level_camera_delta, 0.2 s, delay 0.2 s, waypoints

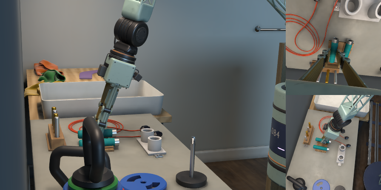R -139 439 1376, -31 95 -8, 24 -1 -97, 27. Camera 494, 1 23 97, 100 -2 0

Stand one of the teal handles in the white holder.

R540463494481520500490
